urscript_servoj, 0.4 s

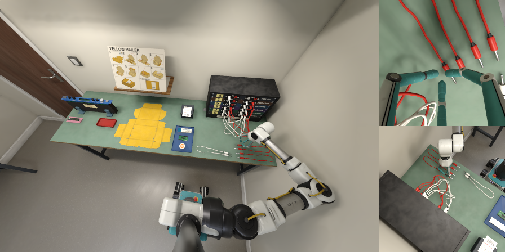R joints 81 69 -88 109 86 -75 -85, 558 -371 873, 9 13 -99, -56 83 6, 15, tips 0 -14 199, 12 7 199, -12 7 199. Torso joints 350. Base. Camera 76 0 1859, 50 9 -86, 16 -99 -1
servoj([1.4215, 1.2121, -1.5325, 1.8958, 1.5026, -1.3107, -1.4787])
rq_move(233)
set_thumb([0.000, -0.014, 0.199])
set_index([0.012, 0.007, 0.199])
set_middle([-0.012, 0.007, 0.199])
set_torso([0.350])
set_base([0.000, 0.000, 0.0000])

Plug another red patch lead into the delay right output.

servoj([1.4271, 1.1626, -1.5345, 1.7819, 1.6064, -1.3546, -1.5788])
set_thumb([0.000, -0.013, 0.199])
set_index([0.013, 0.008, 0.199])
set_middle([-0.012, 0.007, 0.200])
set_base([0.000, 0.000, 0.0001])
